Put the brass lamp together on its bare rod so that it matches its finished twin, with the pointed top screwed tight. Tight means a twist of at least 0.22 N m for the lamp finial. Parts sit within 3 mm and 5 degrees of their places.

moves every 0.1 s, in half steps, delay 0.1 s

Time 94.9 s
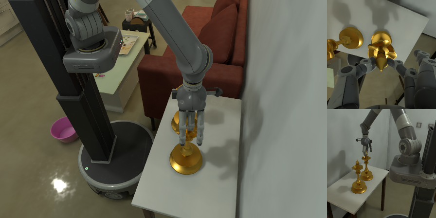C548 R519663379500600500489500401027t500473675i530595676m500523677r470595676e458529421

R500500500500604500500
R500500502500604500500
R500500502500606500500e518500525
R500500500500606500500
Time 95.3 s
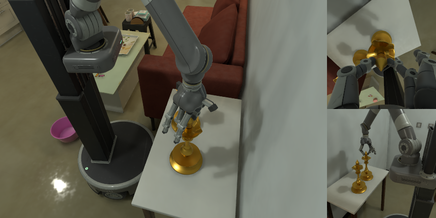C548 R519663379500600500419500441027t500473675i530595676m500523677r470595676e462528426

R500498502500604500500
R500498502498586502500t500511497m500483494
R502500500500546500500t500501500m500498500
R500500500500516500500t500499500m500501500
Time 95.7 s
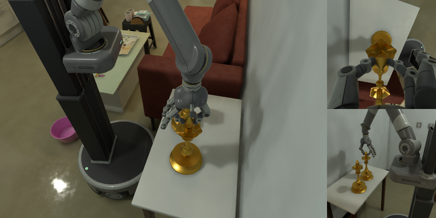C548 R519663379500600500401500514027t500473675i530595676m500524678r470595676e467529432

Rt500497500m500502500
Rt500496500m500503500
R500500500
Rt500498500
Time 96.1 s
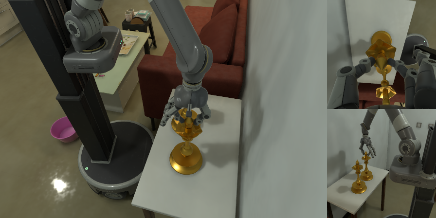C548 R519663379500600500402500521033t500470675i530595676m500527678r470595676e467529432

R500500500500478500500i500511494m500502500r500511494
R500500500500436500500t500499500i500519489m500502500r500517491e483496479
R500500500500406500500i500520488m500502500r500517490
R498500498500396500500t500499500i500518488r500516489
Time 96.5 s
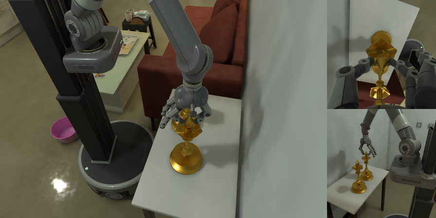C548 R519663379500600500400500497037t500468675i530603672m500529678r470604672e466529430

R500500500502394500500i500513491m500501500r500513490
R500498502502394500500i500508493r500510492
R500500500500396500500i500504496r500506495e475500471
R500500500500396500500i500502498
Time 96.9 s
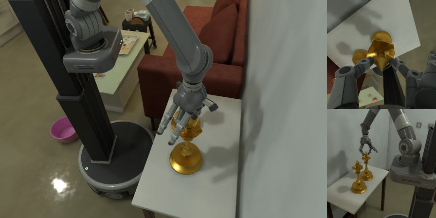C548 R519663379500600500434500425040t500468675i530622659m500531678r470622660e461528425

R500500500502396500500
R500500500502396500500
R500500500500396500500
R500500500500396500500
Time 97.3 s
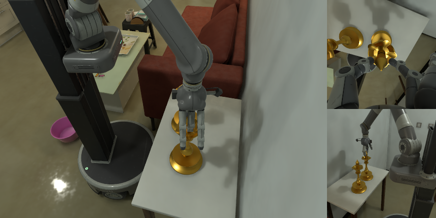C548 R519663379500600500520500402040t500468675i530624657m500531678r470624657e456529418

R500500500502396500500e477508470
R500500498502396500500
R500500498500396500500
R500500502500396500500
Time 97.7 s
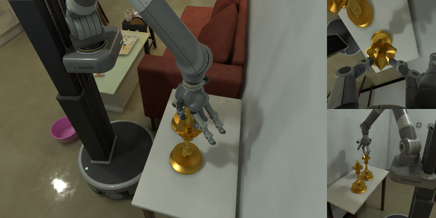C548 R519663379500600500585500448040t500468675i530624657m500531678r470624657e451531412

R500500502500396500500e479512472
R500500500500396500500
R500500498500396500500
R500500502500396500500
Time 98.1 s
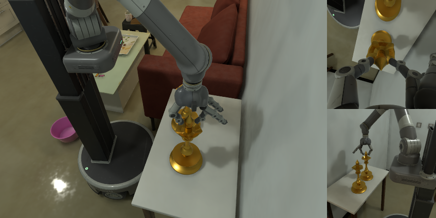C548 R519663379500600500599500517040t500468675i530624657m500531678r470624657e447532408

R500500502500396500500
R500500500500394500500e479516472
R500500500500396500500
R500500500500400500500
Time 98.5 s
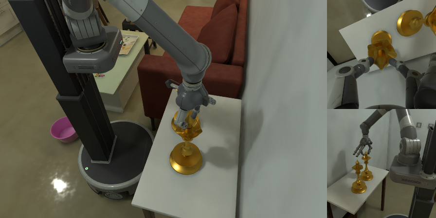C548 R519663379500600500545500589040t500468675i530624657m500531678r470624657e442536401

R500500500500400502500
R500500500500400500500
R500500500500400500500t500505501m500494500e482518475
R498502500500400500500t500501500m500498499e473532461
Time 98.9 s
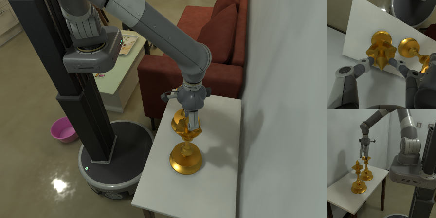C548 R520663379500600500478500598040t500468675i530624657m500531678r470624657e440538397

R500502500500412500500t500507499i500497503m500489497r500497502e466544450
R500500500500450500500t500505500i500501500m500495500r500501500
R500500500500484500500m500502501e491512488
Rt500502499i500500499m500496499r500502499
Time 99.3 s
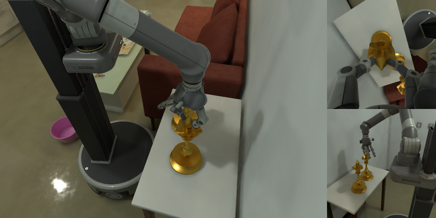C548 R519663379500600500426500567030t500472675i530624658m500526677r470622659e434545389

R500500500t500510497i500496503m500483494r500495504
R500500500500512500500t500517493i500494505m500471488r500493506
R500500500500546500500t500519493i500493505m500470487r500493506e515482519
R500500500500580500500t500520493i500494504m500469487r500492506
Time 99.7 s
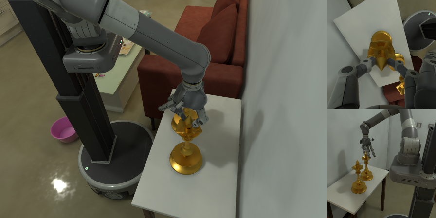C548 R519663379500600500427500569028t500473675i530617664m500524677r470620661e434546389

R500498500500596500500i500496503r500492506
R500498500500600500500i500499501r500492506
R502498500500600500500r500492505
R502498500500600500500r500492505
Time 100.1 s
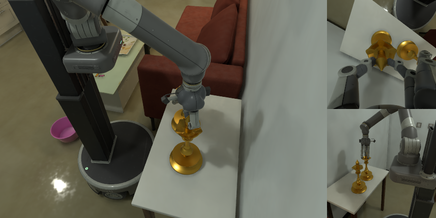C548 R519663379500600500488500599027t500474675i530608671m500524677r470612667e438541394

R500498500500600500500r500493504
R502498500500598500500i500499500r500492504
R502498500500600500500
R502498500498602500500r500494503e517486521
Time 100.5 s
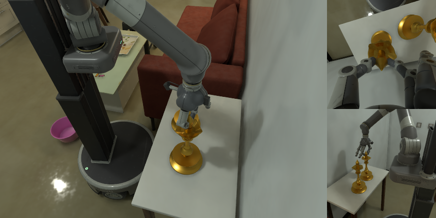C548 R519663379500600500561500579027t500474675i530608670m500524677r470603673e442537400

R500500500500604500500i500495503r500495502
R500500500500604500500i500493504
R500498500500604500500
R500500500500604500500
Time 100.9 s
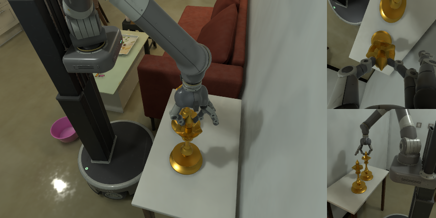C548 R519663379500600500599500510027t500474675i530604673m500524677r470595676e446534405

R500500500500604500500i500497501e517492523
R500498500500604500500
R500498500500604500500
R500500500498604500500i500497501
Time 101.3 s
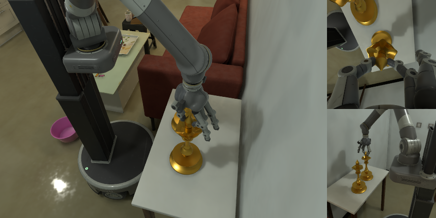C548 R519663379500600500575500434027t500474675i530599675m500524677r470595676e450531410

R500500500500604500500e517494521
R500498500500604500500
R500498500500604500500
R500500500498604500500
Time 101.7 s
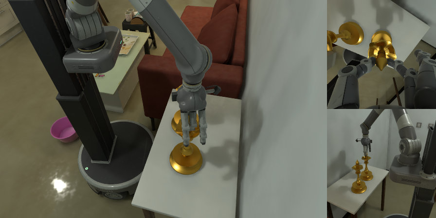C548 R519663379500600500494500400027t500474675i530596676m500524677r470595676e455529418

R500500500498606500500e517496523
R500500500500606500500
R500500500500604500500
R500500500500604500500
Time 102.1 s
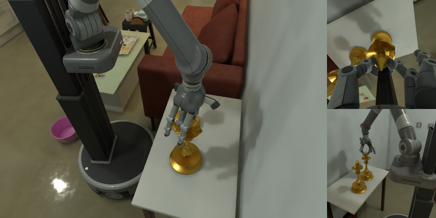C548 R519663379500600500429500429027t500474675i530596676m500524677r470595676e458529421

R500500500500604500500
R500498500500604500500t500519493i500499501m500471488e519500522
R500498500500578500500t500509497i500499500m500486495
R500498500498538500500t500499500i500500499m500500501
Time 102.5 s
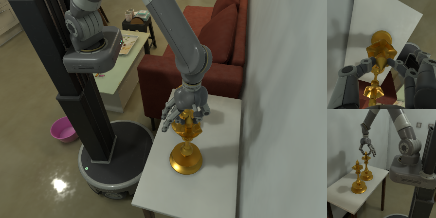C548 R519663379500600500400500503027t500474675i530596676m500524677r470595676e463528427

R500498500498512500500t500498500i500501500m500501500
Rt500497500i500501500m500502500
Rt500497500m500503499
Rt500497500m500503500
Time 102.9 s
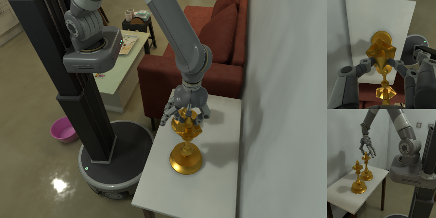C548 R519663379500600500402500521033t500470676i530596676m500527678r470595676e464528429

Rm500503500
R500500500500494500500t500498500i500514492r500514493
R500500500500458502500i500517491m500502500r500520489
R500500500500416502500i500516490r500520488
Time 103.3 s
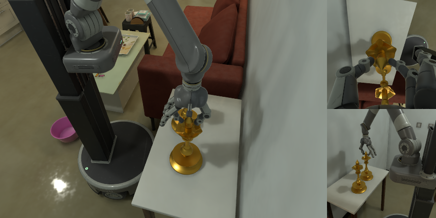C548 R519663379500600500401500514038t500468676i530602673m500529678r470602673e464528429

R500500498502398500500t500499500i500516489r500516489
R500500500502394500500i500512490r500511491e474502467
R498500500500394500500i500509492r500507494
R498500500500394500500i500503497
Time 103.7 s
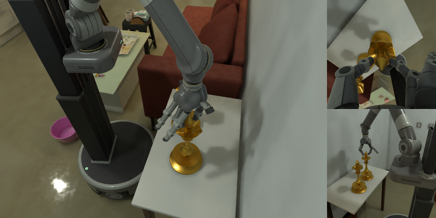C548 R519663379500600500420500439040t500467676i530621660m500531678r470621660e460529423

R500500500502394500500i500503497r500502498
R502500500502396500500i500503497
R500500500500396500500r500501499e477506470
R500500500500394500500i500503497
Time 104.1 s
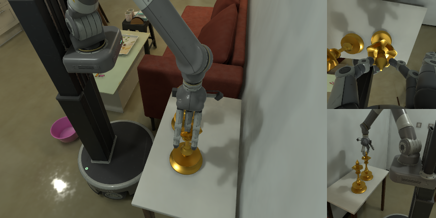C548 R519663379500600500491500400040t500467676i530618663m500531678r470624657e456529418

R500500500502394500500i500503497
R500500500502396500500
R500500500500394500500
R500500500500394500500e479510472
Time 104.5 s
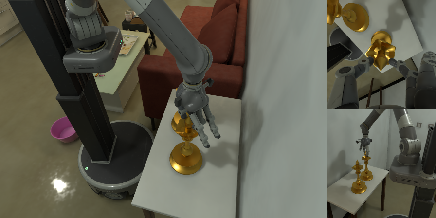C548 R519663379500600500567500426040t500467676i530616665m500531678r470624657e451531412

R500500500500394500500i500506495
R500500500500394500500
R500502502500396500500
R500500500500396500500i500505496e479516472
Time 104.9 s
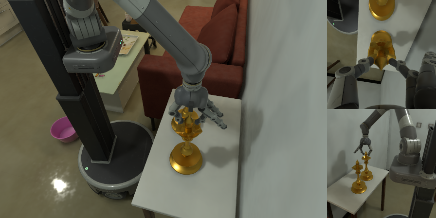C548 R520663379500600500600500500040t500467676i530618663m500531678r470624657e447533406

R500500500500396500500i500505496
R500500500500398502500i500505496
R500500500500400502500i500504496
R500500500500400500500i500503497e482516475
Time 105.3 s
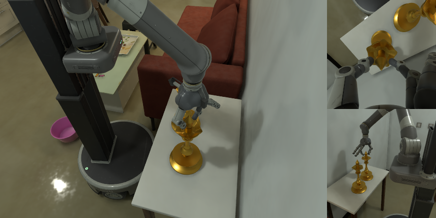C548 R520663379500600500562500579040t500467676i530623659m500531678r470624657e442537400

R500500500500400500500
R498500500500400500500
R500500500500400500500
R500500502500402500500e479524472
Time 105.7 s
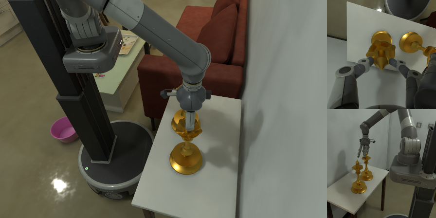C548 R519663379500600500488500599040t500467676i530625657m500531678r470624657e438540395

R500502500500402500500t500508500m500493500e470540458
R498502500500398500500t500502500m500498500e460560441
R500500500500416500500t500508498i500496503m500489497r500497503e463562445
R500500498500460500500t500501500i500501500m500496500r500501500
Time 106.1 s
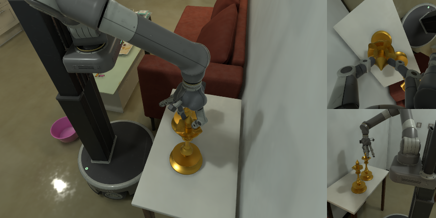C548 R519663379500600500424500565032t500471676i530624658m500526677r470624657e430551384

Ri500501499m500501501
Rt500507498i500499501m500489497r500498502
Rt500516495i500494505m500477491r500494505
R500500500500520500500t500521492i500493506m500470487r500491507e509486512
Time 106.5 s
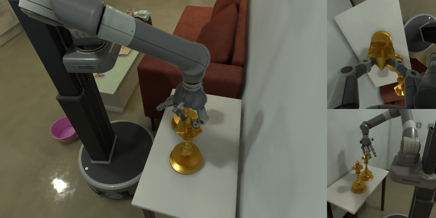C548 R519663379500600500422500563029t500472675i530623658m500525677r470623659e430552383

R500500502500564500500t500519493i500492506r500491507e530452542
R500500502500596500500t500520493i500492506m500470488r500492506e550428569
R500500502500602500500i500492506r500492505e554432574
R502498500500600500500i500492505r500492505
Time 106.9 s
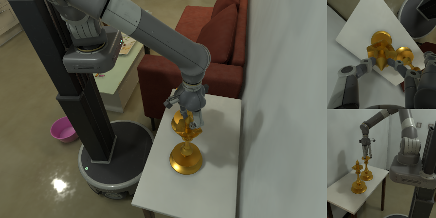C548 R519664379500600500465500594027t500474675i530614666m500524677r470612667e436543392

R502498500500600500500i500492505r500492505
R502498500500600500500i500492505r500492505
R502498500500600500500t500519493i500492505m500470487r500492504
R502498500500600500500i500492504
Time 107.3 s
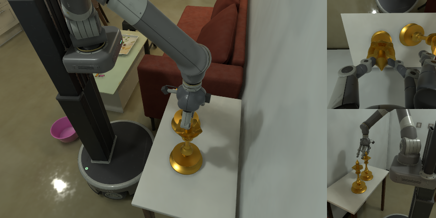C548 R519664379500600500550500587027t500474675i530603673m500524677r470601674e444535402

R502500500498602500500
R502500500498604500500i500496502r500496502
R502498500500606500500i500496501
R502498498500606500500
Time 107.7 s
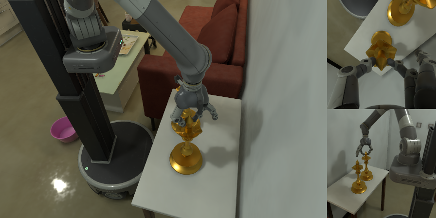C548 R519664379500600500597500523027t500474675i530596676m500524677r470596676e448532408

R502500498500606500500e517492521
R502500498500606500500
R500500498500604500500
R500500500498604500500
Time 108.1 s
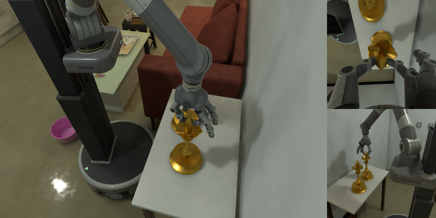C548 R519664379500600501583500444027t500474675i530594676m500524677r470595676e453530414

R500500498498606500500
R500500498500606500500e517496521
R500500498500604500500
R500500500500604500500
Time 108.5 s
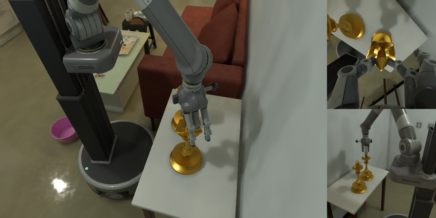C548 R519664379500600500525500403027t500474675i530594676m500524677r470595676e456529418

R500500500500606500500
R500500500500606500500
R500500500500606500500e517498523
R500500500500604502500
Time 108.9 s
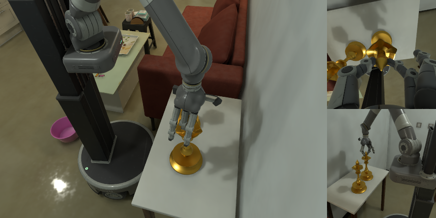C548 R519664379500600500446500416027t500474675i530594676m500524677r470595676e461529424

R500500500500604502500
R500500500498604500500
R500500500498604500500e518500525
R500498500500596500500t500514495m500479492
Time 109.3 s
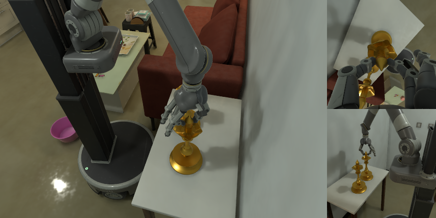C548 R519664379500600500402500482027t500474675i530594676m500524677r470595676e465529430

R500498500500560500500t500504499m500493498
R500500500500524500500t500499500m500501500
Rt500497500m500502500
Rt500497500m500503500
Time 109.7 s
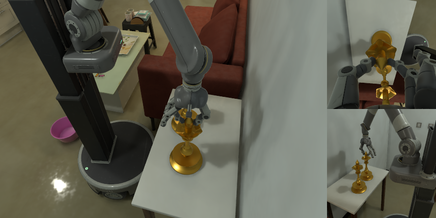C548 R519664379500600500402500521030t500472675i530594676m500526677r470595676e468529433

Rt500497500
Rt500497500i500504498m500502500r500504498
R500500500500490500500i500512494m500502500r500512493
R500500500500450500500t500498500i500516492r500517491
R500500500500412500500i500520488m500502500r500519488
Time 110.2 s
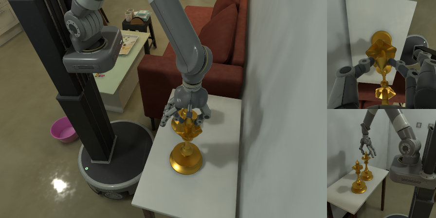C548 R519664379500600500402500517037t500469676i530598674m500529678r470599674e468529432

R500500500500396500500t500499500r500516489
R500498500500394500500t500499500i500512492r500510492
R500498500500396500500i500508494r500508493e475498471
R500500500500396500500i500506495
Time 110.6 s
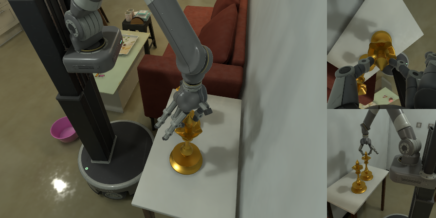C548 R519664379500600500416500445040t500468676i530618662m500531678r470621661e464529428

R500500498502394500500r500505496
R500500500502396500500i500505496
R500500500500396500500
R498500500500394500500i500504496
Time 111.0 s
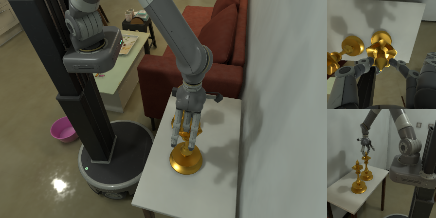C548 R519664379500600500483500401040t500467676i530621660m500531678r470623658e459529421

R500500500500396500500i500501499e474506469
R500500500502396500500
R500500500502396500500
R500500500500396500500
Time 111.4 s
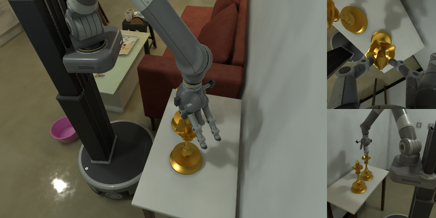C548 R519664379500600500569500427040t500467676i530625657m500531678r470625657e453530414

R500500500500396500500
R500500500500396500500
R500500500500396500500
R500500502500396500500e479512472
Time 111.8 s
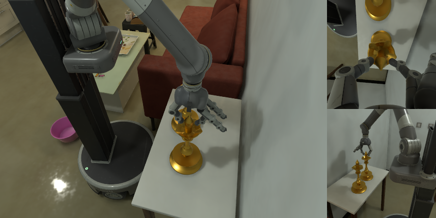C548 R519664379500600500600500501040t500467676i530625657m500531678r470625657e449532409

R500500502500394500500
R500500500500396500500
R500500500500396500500
R500500500500396500500
